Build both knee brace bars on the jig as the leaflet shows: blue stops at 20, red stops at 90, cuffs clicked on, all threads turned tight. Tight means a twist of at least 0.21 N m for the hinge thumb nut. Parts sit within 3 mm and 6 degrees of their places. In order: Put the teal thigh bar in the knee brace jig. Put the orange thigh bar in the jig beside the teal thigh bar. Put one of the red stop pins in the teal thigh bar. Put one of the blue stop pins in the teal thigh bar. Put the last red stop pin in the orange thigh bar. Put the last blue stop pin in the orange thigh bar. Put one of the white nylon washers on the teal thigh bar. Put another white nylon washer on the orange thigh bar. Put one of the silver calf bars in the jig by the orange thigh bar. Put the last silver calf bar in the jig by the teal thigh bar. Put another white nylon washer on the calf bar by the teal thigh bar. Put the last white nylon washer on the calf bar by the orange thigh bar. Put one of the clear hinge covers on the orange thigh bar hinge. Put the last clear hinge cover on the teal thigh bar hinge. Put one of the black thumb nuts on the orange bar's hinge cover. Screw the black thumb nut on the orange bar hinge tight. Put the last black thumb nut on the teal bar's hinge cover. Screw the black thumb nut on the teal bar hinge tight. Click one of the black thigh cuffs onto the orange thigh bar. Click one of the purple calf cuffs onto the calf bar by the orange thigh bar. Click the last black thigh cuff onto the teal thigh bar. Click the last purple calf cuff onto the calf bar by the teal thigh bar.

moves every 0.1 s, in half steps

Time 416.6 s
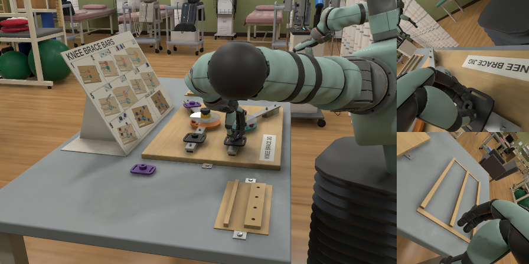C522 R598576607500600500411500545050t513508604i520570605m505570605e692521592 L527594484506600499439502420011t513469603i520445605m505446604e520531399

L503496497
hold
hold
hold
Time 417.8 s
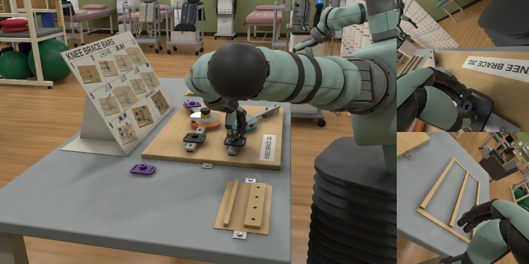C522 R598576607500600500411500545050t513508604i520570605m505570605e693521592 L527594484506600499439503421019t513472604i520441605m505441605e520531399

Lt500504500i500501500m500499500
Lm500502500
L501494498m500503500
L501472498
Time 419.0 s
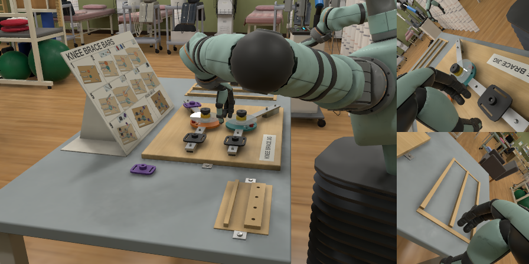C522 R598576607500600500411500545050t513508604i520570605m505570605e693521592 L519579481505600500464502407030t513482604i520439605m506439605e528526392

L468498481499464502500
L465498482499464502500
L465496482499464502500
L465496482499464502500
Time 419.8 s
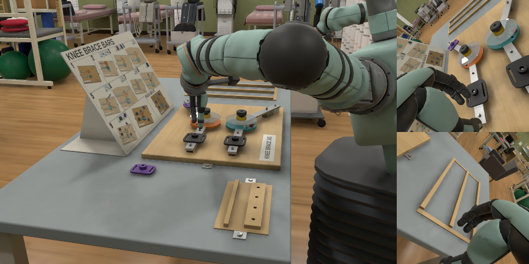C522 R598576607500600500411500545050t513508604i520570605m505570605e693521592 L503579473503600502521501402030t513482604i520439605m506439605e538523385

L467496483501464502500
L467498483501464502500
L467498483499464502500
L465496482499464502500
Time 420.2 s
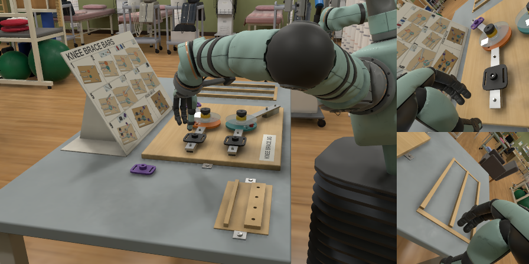C522 R598576607500600500411500545050t513508604i520570605m505570605e693521592 L495579469501600503547502412030t513482604i520439605m506439605e540522384

L465496482499464502500
L465498482499464502500
L467498483499464502500
L467496483499464502500
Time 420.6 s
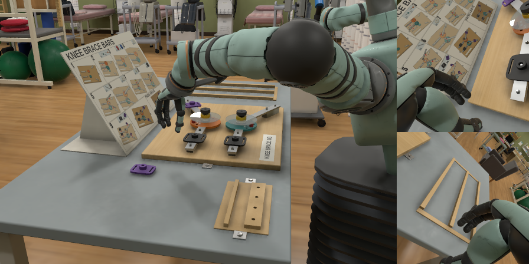C522 R598576607500600500411500545050t513508604i520570605m505570605e692521592 L487579466500600503570502428030t513482604i520439605m506439605e540522384

L468496481499462502500
L468498481499462502500
L465498482499464502500
L465496484499464502500
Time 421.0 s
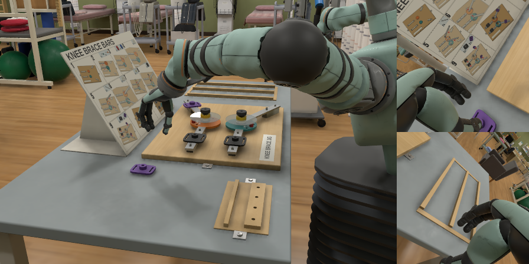C522 R598576607500600500411500545050t513508604i520570605m505570605e693521592 L479579462499600502587502451030t513482604i520439605m506439605e538522386

L467498483499464502500
L469502483499466502500
L475512487499470502500
L480532489498478501500
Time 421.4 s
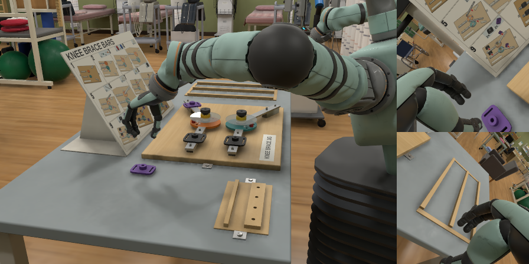C522 R598576607500600500411500545050t513508604i520570605m505570605e693521592 L472581459497600502596503474031t513482604i520439605m506439605e534523388

L488550493498486501500
L495552495499492502500
L501542498
L504522499
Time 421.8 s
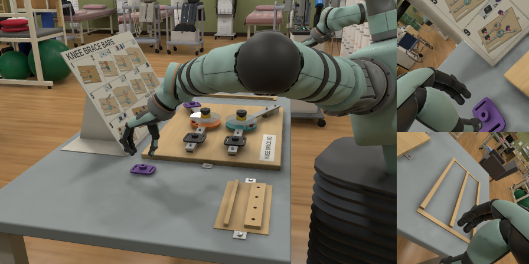C522 R598576607500600500411500545050t513508604i520570605m505570605e693521592 L471592458497600501598503479031t513482604i520439605m506439605e530526390

L504506499
hold
hold
L500514500
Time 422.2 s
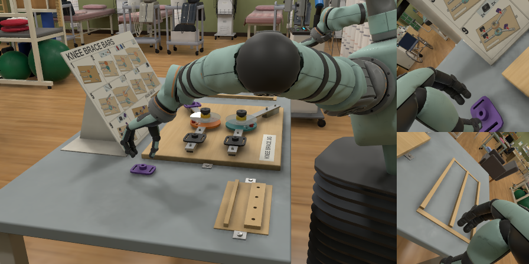C522 R598576607500600500411500545050t513508604i520570605m505570605e693521592 L471593458497600501598503479031t513482604i520439605m506439605e530526390

L498530499
L499532498
L502526499
L502512499
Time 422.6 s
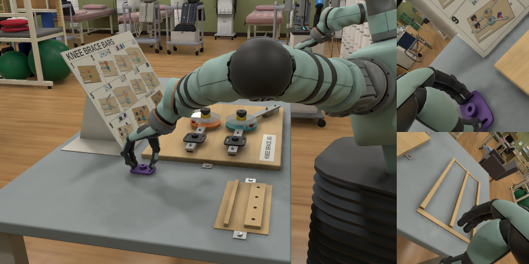C522 R598576607500600500411500545050t513508604i520570605m505570605e693521592 L471600458497600501598503479031t513482604i520439605m506439605e528528391

hold
hold
Lt500499500i500502500m500502500
Lt500496500i500505500m500504500
hold
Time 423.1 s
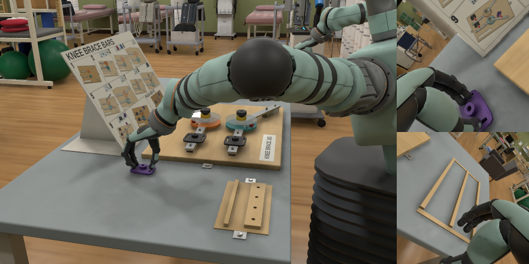C522 R598576607500600500411500545050t513508604i520570605m505570605e693521592 L471600458497600501598503479027t513481604i520442605m506441605e528529391

Li500505500m500504500
Li500505500m500504500
Lt500497500i500505500m500504500
Li500505500m500504500
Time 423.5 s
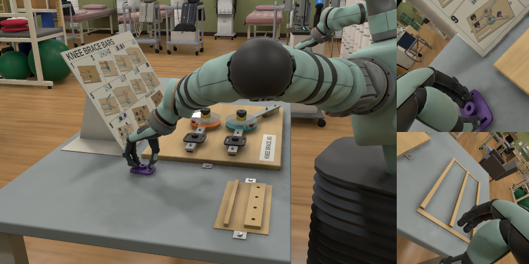C522 R598576607500600500411500545050t513508604i520570605m505570605e693521592 L471600458497600501598503479019t513478604i520447605m506446605e528529391

Li500505500m500504500
Lt500497501i499500500m500504501
Lt500497501m500504501
Lt500496500m500505500
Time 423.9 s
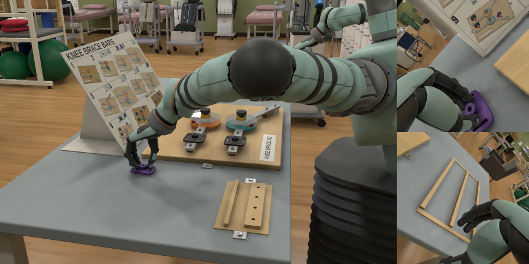C522 R598576607500600500411500545050t513508604i520570605m505570605e693521592 L471600458497600501598503479015t513476605i520448606m506449606e528528391

Lt500494500m500500499
Lt500493500
Lt500495499i500502500m499504499
Lt500492497i500504499m499507498
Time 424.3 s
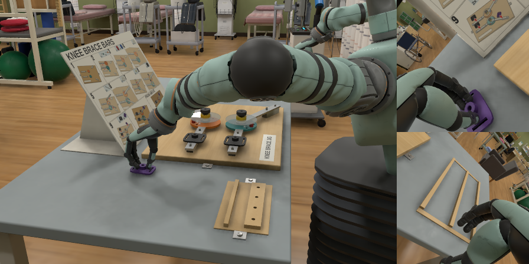C522 R598576607500600500411500545050t513508604i520570605m505570605e692521592 L471600458497600501598503479013t513474605i520447606m506449606e528528391

Lt500492497i500506499m499508498
Lt500491497i499506498m500508497
Lm500507498
L502500499m500506498
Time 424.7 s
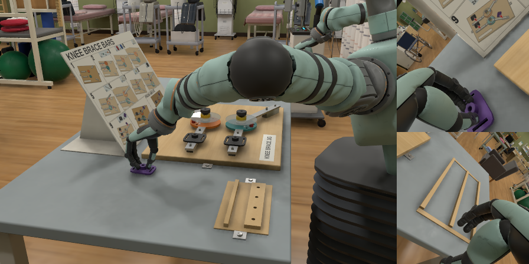C522 R598576607500600500411500545050t513508604i520570605m505570605e692521592 L471600458497600501598503479011t513474605i520449605m506452606e528528391

hold
L502496499
L502476499
L504448501
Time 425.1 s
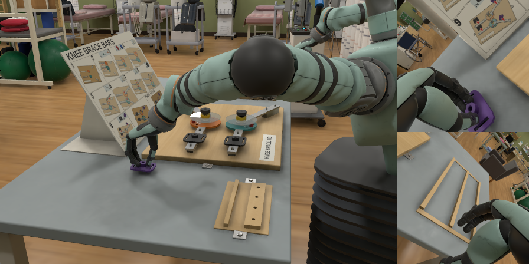C522 R598576607500600500411500545050t513508604i520570605m505570605e693521592 L471597458497600501598503479011t513474605i520449605m505452606e529528391

L513426512500502500500
L525416523500504500500
L542428538500506500500
L558450555501510498500
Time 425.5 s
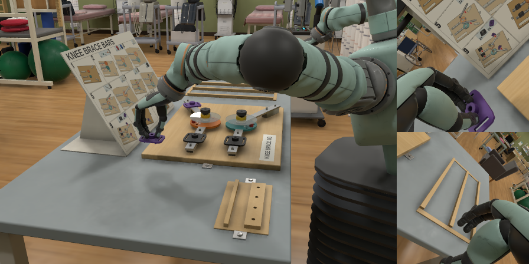C522 R598576607500600500411500545050t513508604i520570605m505570605e693521592 L478581465497600501597503475011t513474605i520449605m505452606e531525390

L567472566501512498500
L575490570499512498500
L576498570498512499500e453516543
L574500572500512500500
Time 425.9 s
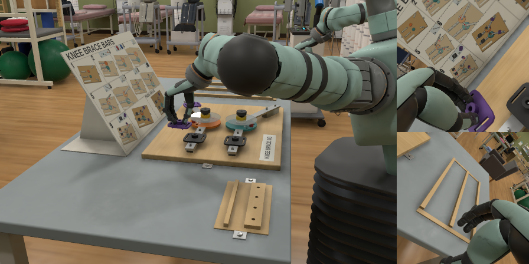C522 R598576607500600500411500545050t513508604i520570605m505570605e692521592 L494579480497600500594503466011t513474605i520449605m505452606e524528396

L576498572501512498500
L576500570501512498500
L575500570501512498500
L575500570501512498500
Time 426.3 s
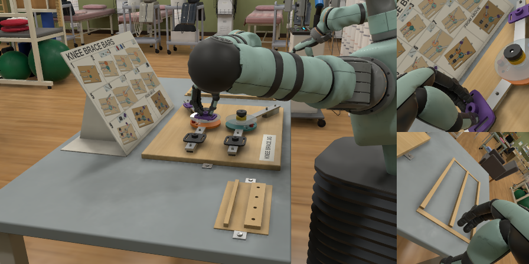C522 R598576607500600500411500545050t513508604i520570605m505570605e693521592 L510580497498600500591502458011t513474605i520449605m505452606e512531412

L576500570501512498500
L576500572501512498500
L576500570501512498500
L576498570501512498500
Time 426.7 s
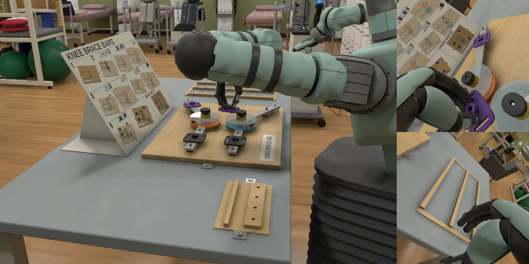C522 R598576607500600500411500545050t513508604i520570605m505570605e693521592 L525580511499600500587501451011t513474605i520449605m505452606e505531436

L575498570501512498500
L575500570500512500500
L575500568500512500500
L575498568502512499500e527502600
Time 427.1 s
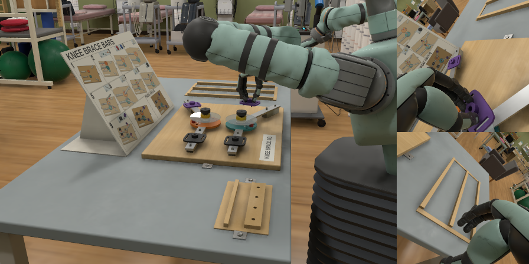C522 R598576607500600500411500545050t513508604i520570605m505570605e693521592 L544581529499600499582501442011t513474605i520449605m505452606e508528463

L571498567502512499500e530508591
L566498561501510498500e532508581
L554500547501508498500
L537498533502506499500
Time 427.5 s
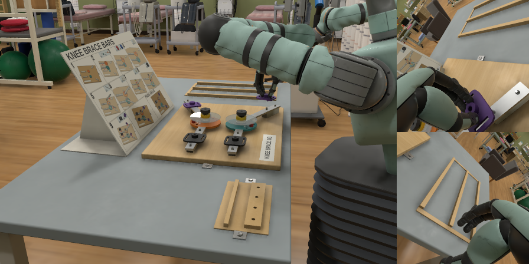C522 R598576607500600500411500545050t513508604i520570605m505570605e693521592 L557581542499600499577500437011t513474605i520449605m505452606e516528482

L519496513502504499500
L506496502
hold
hold
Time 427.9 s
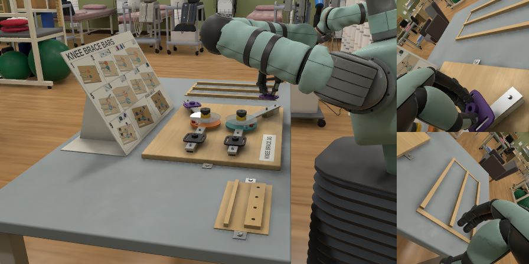C522 R598576607500600500410500545050t513508604i520570605m505570605e693521592 L559581543500600500577500436011t513474605i520449605m505452606e517528484

hold
hold
L499496496
hold
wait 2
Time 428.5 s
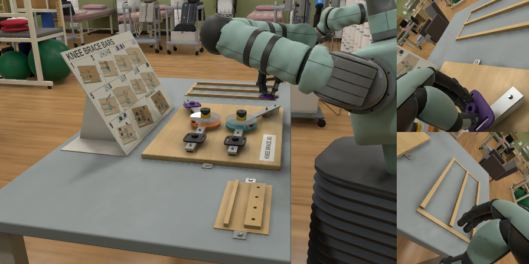C522 R598576607500600500411500545050t513508604i520570605m505570605e693521592 L558581543500600500577500436011t513474605i520449605m505452606e517528484

L497516497501504498500
L493532496501508498500
L493530496500506500500
L497524495
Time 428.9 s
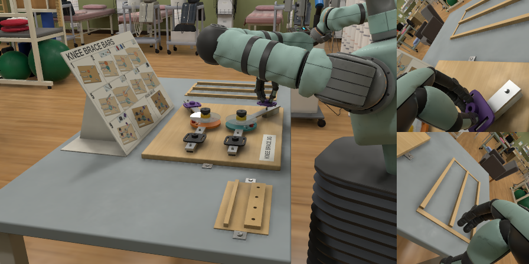C522 R598576607500600500411500545050t513508604i520570605m505570605e693521592 L557587543500600500574500433011t513474605i520449605m505452606e515534483

L501518496502502501500
L501514498
L501514498
L501516498
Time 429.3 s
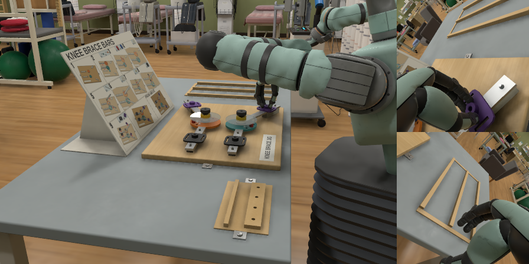C522 R598576607500600500411500545050t513508604i520570605m505570605e693521592 L557591543500600501573500432011t513474605i520449605m505452606e514537483

L501516496
L501518496
L501518496
hold
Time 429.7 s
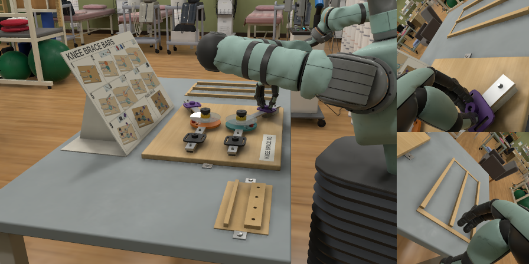C522 R598576607500600500411500545050t513508604i520570605m505570605e692521592 L557592543500600501573501432011t513474604i520449605m505452605e514538483

L499508498e498514499
L499498496e500506500
L501496496e500502500
L501496496
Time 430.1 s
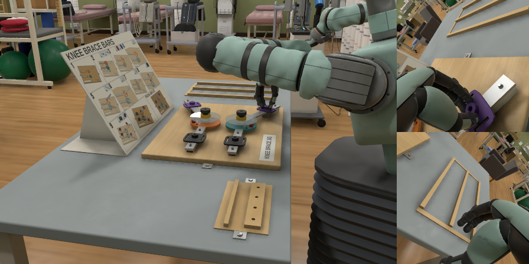C522 R598576607500600500411500545050t513508604i520570605m505570605e692521592 L557592543500600500573500432011t513475605i520449605m505453605e514539483

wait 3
Lt500493499i500503500m500503499
Lt500498500i500501500m500501500
Lt500501500i500499500m500499500
Lt500501500i500498500m500499500
Lt500502499i500498499m500498499
Lt500502500i500497500m500497500
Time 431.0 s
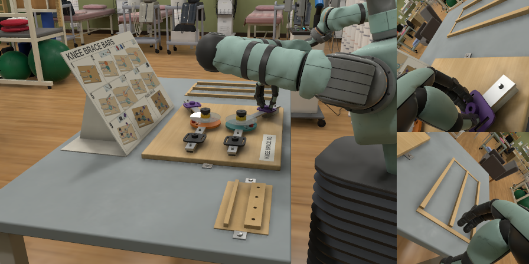C522 R598576607500600500411500545050t513508604i520570605m505570605e693520592 L557591543500600500574500432015t513476605i520448605m506451606e514538483

Lt500506500i500494500m500490500
Lt500504500m500491500
Lt500502500
hold
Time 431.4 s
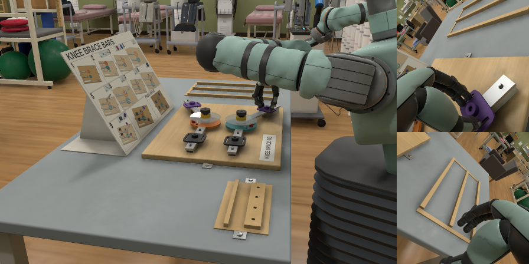C522 R598576607500600500411500545050t513508604i520570605m505570605e693520592 L557591543500600500574500432026t513481605i520442605m506442606e514538483

hold
hold
L501490498
L501466498
L496444491
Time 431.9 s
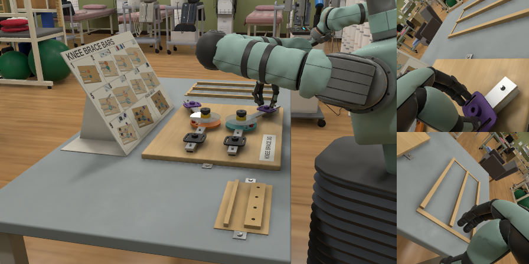C522 R598576607500600500411500545050t513508604i520570605m505570605e693520592 L557588543500600500574500432026t513480605i520442605m506441606e515536483

L485440477
L469450461t500503500i500497500m500497500
L450468439498502499500t500509500i500491500m500492500e463500420
L436486423t500512500i500488500m500489500e457520397
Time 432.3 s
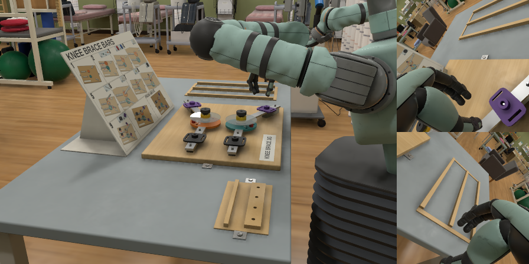C522 R598576607500600500410500545050t513508604i520570605m505570605e693520592 L550578535500600500573500432031t513482605i520439605m506438606e510530470

L431494417500502500500e463524382
L430494415e476520372
L430492413498502501500e489522364
L435494418498502501500e499526365
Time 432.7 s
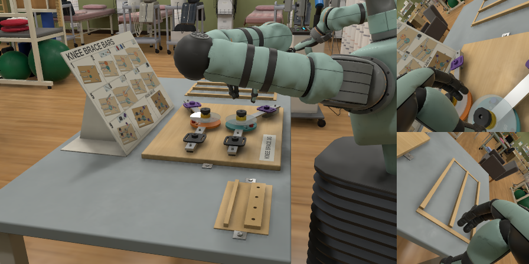C522 R598576607500600500410500545050t513508604i520570605m505570605e693520592 L535577516501600501572500430050t513492605i520429605m506430606e504534441

L444496429500502500500e506564392
L450496439e509602422
L448498438498500501500e517582422
L439496428498500501500e536532396
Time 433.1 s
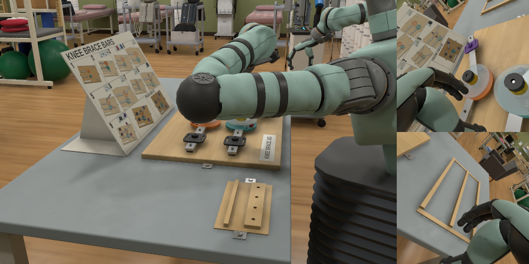C522 R598576607500600500410500545050t513508604i520570605m505570605e693521592 L523577502501600501571500429050t513492605i520429605m506430606e507550419

L433494418e555496380
L433494416500502500500e568478384
L435494418e569482405
L436494421498502501500e554526430
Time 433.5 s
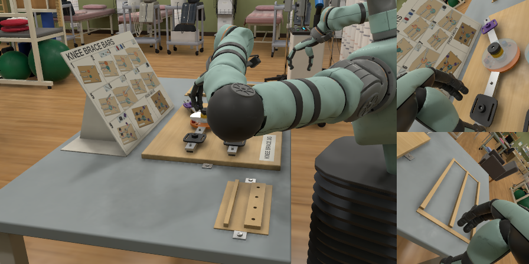C522 R598576607500600500410500545050t513508604i520570605m505570605e693520592 L510575486501600501570500428050t513492605i520429605m506430606e521547394

L438496423498502501500
L449498437
L466498456
L485496477498500501500
